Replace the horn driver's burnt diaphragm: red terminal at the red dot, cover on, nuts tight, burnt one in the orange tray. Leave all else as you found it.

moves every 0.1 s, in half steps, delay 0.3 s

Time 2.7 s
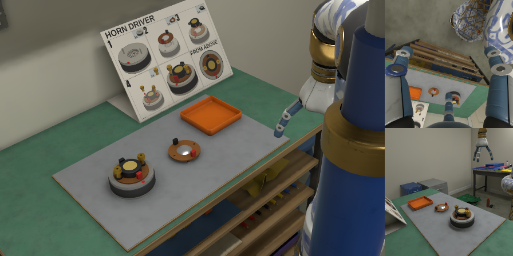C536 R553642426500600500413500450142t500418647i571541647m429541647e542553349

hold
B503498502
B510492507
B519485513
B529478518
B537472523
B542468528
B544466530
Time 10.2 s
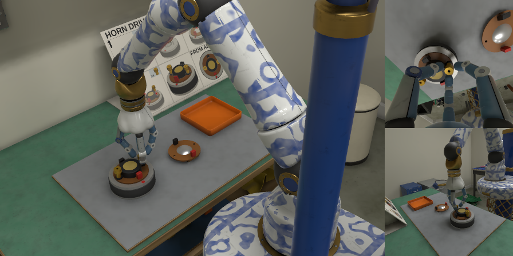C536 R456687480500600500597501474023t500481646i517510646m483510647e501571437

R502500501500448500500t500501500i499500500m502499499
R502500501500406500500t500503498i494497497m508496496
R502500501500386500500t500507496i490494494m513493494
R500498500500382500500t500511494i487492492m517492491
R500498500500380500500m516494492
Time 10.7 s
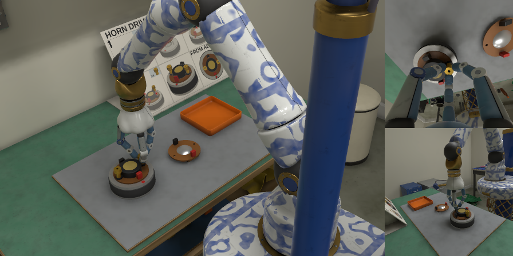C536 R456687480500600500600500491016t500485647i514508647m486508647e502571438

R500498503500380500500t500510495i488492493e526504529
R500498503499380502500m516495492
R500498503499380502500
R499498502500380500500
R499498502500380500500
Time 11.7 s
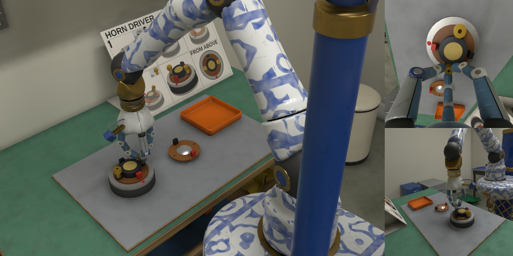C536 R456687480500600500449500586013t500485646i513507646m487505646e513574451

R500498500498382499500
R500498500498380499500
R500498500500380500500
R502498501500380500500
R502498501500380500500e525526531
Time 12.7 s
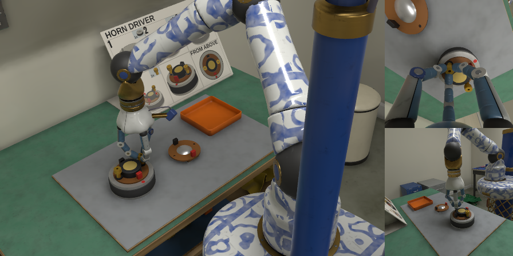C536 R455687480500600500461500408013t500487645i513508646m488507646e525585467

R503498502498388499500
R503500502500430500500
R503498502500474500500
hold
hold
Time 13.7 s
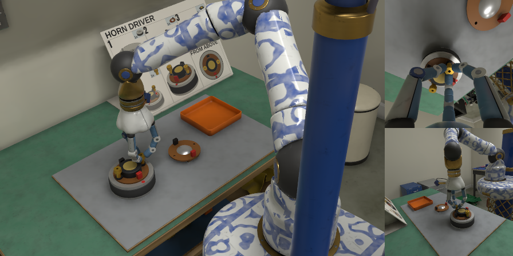C536 R455687479500600500572500430013t500486646i513508646m487507647e531594474

R500500500500622500500t500497500i502502500m499500499
R500498500500622500500t500497500i503502500m498500499
R500498500500620500500e480472473
R500500500501620498500t500499500m498501500
R500500500501620498500t500498500
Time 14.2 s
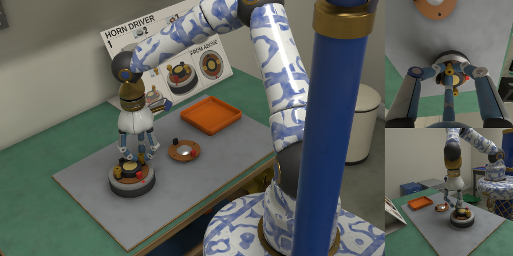C536 R456687480500600500488500401019t500483646i515509646m484509647e528587469

R500498500500620500500t500498501e479476472
R500498500500620500500
R500500500500620500500
R498500499500620500500e479482472
R501498498500620500500
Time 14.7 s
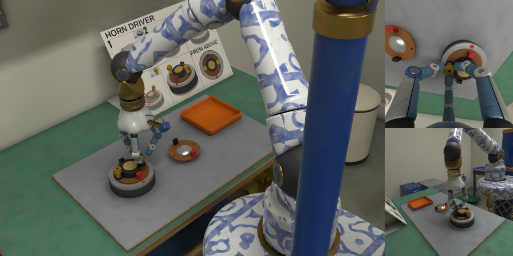C536 R456687480500600500406500466024t500480646i517510646m482510647e522580461

R502498501500620500500
R500500500500620500500
R500500500501620498500e479488475
R500500500501620498500
R500498500500620500500
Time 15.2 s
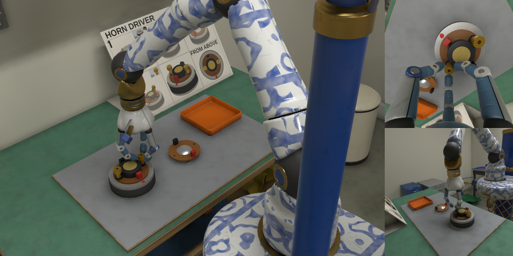C536 R456687480500600499428500569024t500480647i517510646m482510647e515575454

R498498499500620500500
R501500498500618500500
R500500500501620498500e482494477
R500498500501620498500
R500500500500620500500
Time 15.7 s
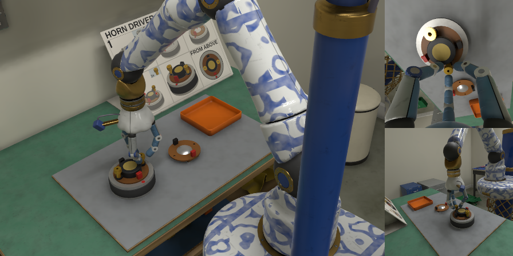C536 R456687480500600499530501595024t500480647i517510646m482510647e509573447

R501500498500620500500
R500500500501620498500
R498500499501612498500
R498500499500570500500
R500498500500526500500
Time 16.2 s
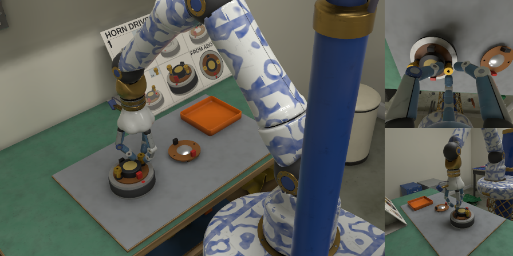C536 R456687480500600499599500515024t500480647i517510646m482510647e504572440

hold
hold
Rt500503500i498499500m503499500
R500500500500496500500t500505500i496498500m505498500
Rt500505500
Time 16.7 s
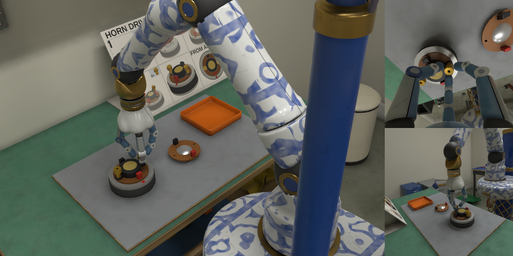C536 R456687480500600500596500473024t500480647i517510646m482510647e501571436

R500500500500496500500t500505500i496497500m505497500
R502500501500496500500t500505500i496497500m501499500
R502500501500488500500t500503498i497498498m504497497
R500500500500448500500t500506496i492496495m510495494
R501500498500406500500t500510494i488493492m515492491e521500523
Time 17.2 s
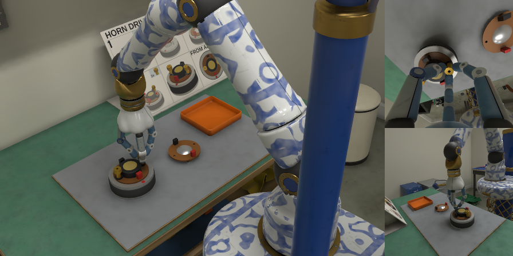C536 R456687480500600500597500475016t500485647i514508647m486508647e501571437

R502498501502386501500t500511495i488493493
R502498501500380500500
R502498501500380500500
R502498501499380502500m514494493
R502498501499382502500e526506529
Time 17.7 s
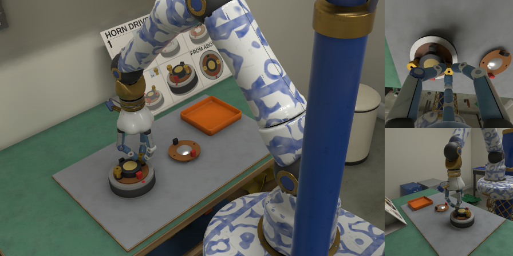C536 R456687480500600500590500543013t500486646i512507646m487507646e504572440

R502498501500382500500
R502498501500380500500
R502498501500380500500
R500498503500382500500e526512532
R500498503500380500500
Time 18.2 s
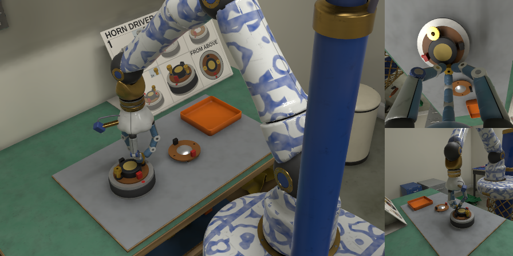C536 R455687479500600500502500600013t500486647i512507646m487507646e510573447

R500498503498380499500
R500500503498380499500
R500500503499380502500
R500498503499380502500
R500498503500380500500e526522532
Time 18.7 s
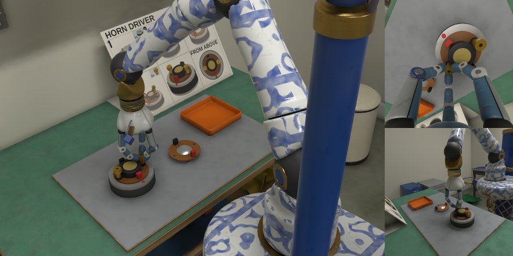C536 R456687479501600500411501546013t500485647i513507646m487507646e516576454

R499500502500382500500
R500500500500382500500
R500500500500380500500
R500500500500380500500e523530532
R500500500500380500500
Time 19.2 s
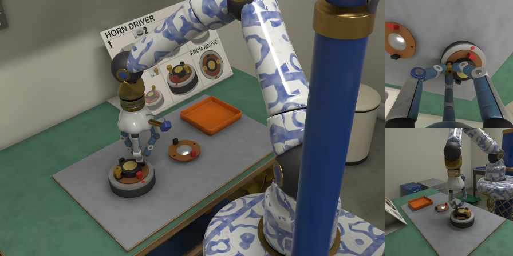C536 R456687480500600500418500442013t500486646i513507646m488507646e522581462

R502500501500380500500
R500500500500380500500
R500500500498380499500e518534526
R502498501500388500500
R502498501500430500500
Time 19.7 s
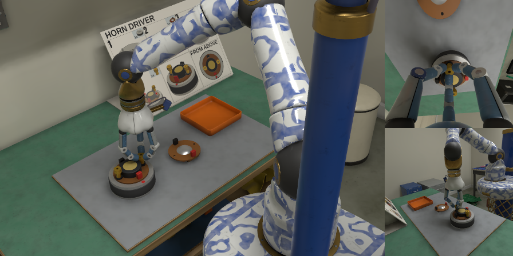C536 R455687480500600501516501401013t500487646i513508646m487508646e528588470

R503500500500474500500
hold
hold
Rt500507496i492495495m511495494
R502500501500512500500t500503499i497498499m504498499
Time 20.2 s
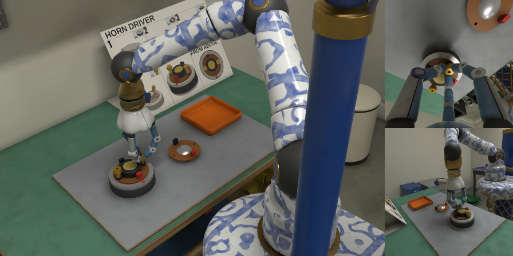C536 R455687480500600500572500431013t500487646i512508646m486507647e531594474

R502500501500554500500t500499500i501500500m499500500e493488492
R501500498500596500500t500499500i501501500m499500500
R500500500501618498500t500498500i501502500m499500500
R500498500501620498500t500497500i502502500m499500500e479470475
R500498500500620500500t500496500i503502500m497501499
R500500500500622500500t500497500m498501499
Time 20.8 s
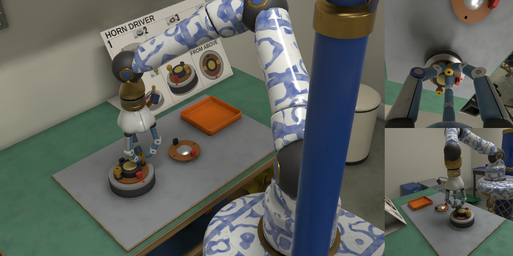C536 R456687480499600500543500410016t500485647i514508646m485509647e530591472

R500500500500622500500t500498500
R498498499500620500500t500499500
R500498500500620500500t500499500i501500500e480478473
R500498500500620500500
R500500500500620500500
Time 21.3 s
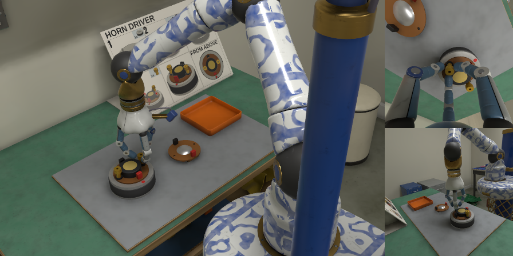C536 R456687480500600500438500422023t500481647i516510646m482510646e524583465

R500500500500620500500
R500498500500618500500e479484475
R500498500500618500500
R500500500501620498500
R500500500501620498500
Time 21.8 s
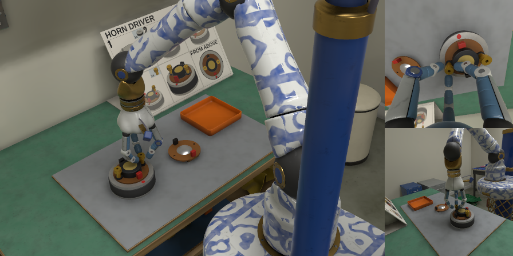C536 R456687480500600500402500521024t500480647i517510646m482510646e518577457

R500500500500620500500
R501498498500620500500e484492478
R501498498500620500500
R500500500500620500500
R500500500500620500500
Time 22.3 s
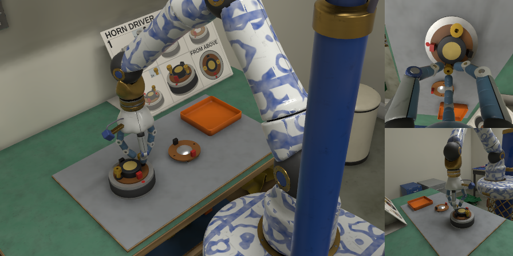C536 R456687480500600500475500597024t500480647i517510646m482510646e511574449

R500500500501620498500
R500500500501620498500
R500500500501620498500
R500498500500620500500e484498478
R500498500500612500500
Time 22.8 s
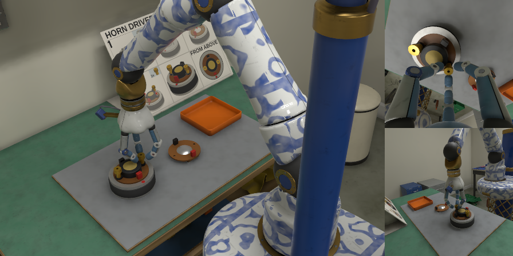C536 R456687480500600499576500565024t500480647i517510646m482510646e506572443

R500500500501570498500
hold
R500500500500504500500
hold
hold
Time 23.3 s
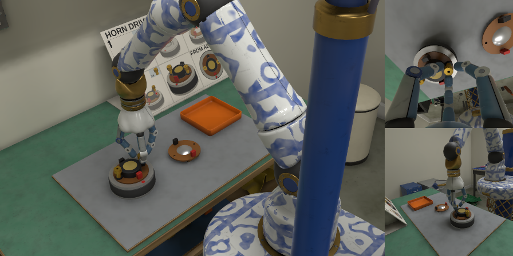C536 R456687480500600500597500475024t500480647i517510646m482510646e501572437

R500500500500498500500t500503500i499499500m502499500
R500500500500496500500t500505500i497498500m504498500
R500498500500496500500t500505500
R500498500500496500500t500505500i496498500m504498500
Rt500505500i496498500m504498500
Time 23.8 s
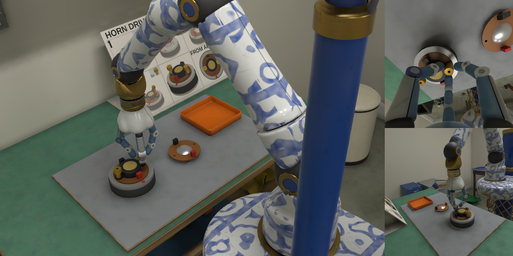C536 R456687480500600500596500473024t500480647i517510646m482510646e501572437

R500500500500488500500t500500499i496498500m501500500
R501500498500448500500t500504498i496497498m505497497
R503500500500406500500t500508496i491494495m510494494
R502500501500386500500t500511495i489493493m513493493
R500500500500380500500t500512494i488493493m513493493e526502529
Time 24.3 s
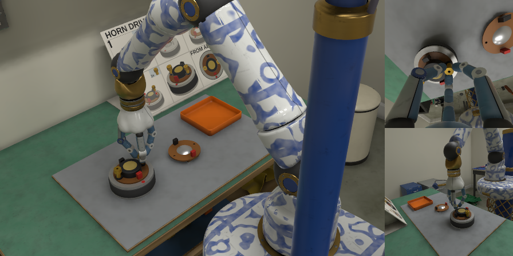C536 R455687480500600500598500479015t500485647i514508647m486508647e501572437

R500500500499380502500
R502498501499380502500m513493493
R502498501500382500500
R502500501500380500500
R502500501499380502500
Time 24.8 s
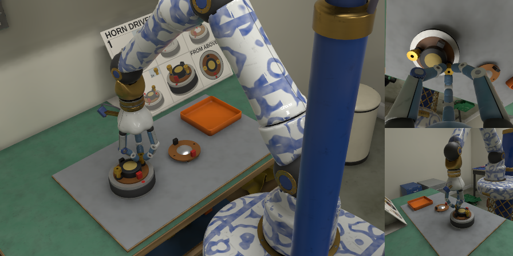C536 R455687480500600500571500570013t500486646i512507646m486507646e507572443

R503498502499382502500e526508532
R503498502500382500500
R500500503500380500500
R500500503500380500500
R500500503500380500500e526518532
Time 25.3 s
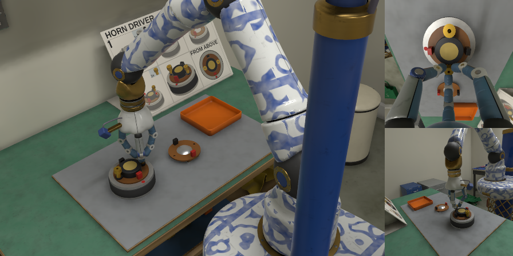C536 R455687479500600500469500595013t500486646i512507646m487507646e512574450

R500500503500380500500
R500500503500380500500
R500500503500382500500
R500500503498380499500
R500500503498380499500e525528533
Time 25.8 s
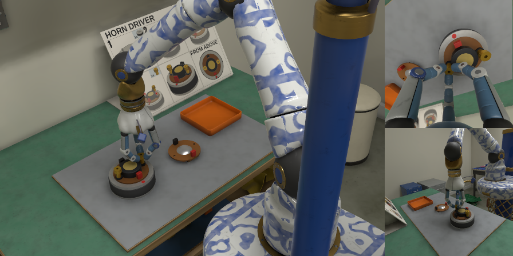C536 R456687479500600500401500515013t500486646i513507646m487507646e519577457

R499500502500380500500
R499500502500382500500
R500500500500382500500e522530531
R500500500500380500500t500510495i488492493m512491493
R500500500500380500500
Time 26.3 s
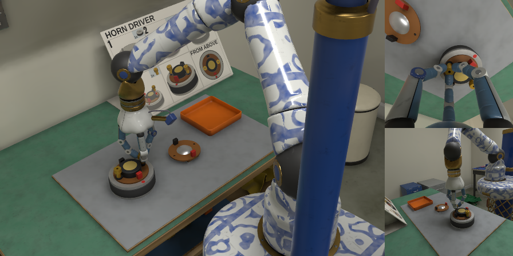C536 R456687480500600500442500418013t500487646i513507646m487508646e525583465

R500500500500380500500
R502500501500388500500e518534523
R502500501500428500500
hold
hold
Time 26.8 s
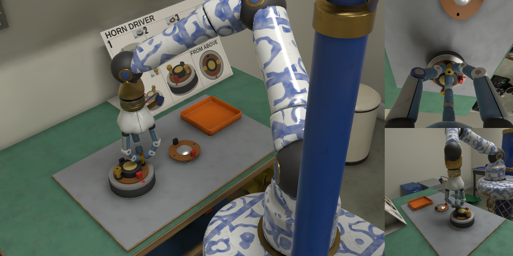C536 R456687480500600500547500412013t500487646i512507646m486507646e530591472

hold
Rt500505498i495496497m507496497
R500500500500510500500t500501500i499500500m501500500
R500500500500552500500t500499500i501500500m499500500
R500500500500596500500t500498500i501501500m499501500
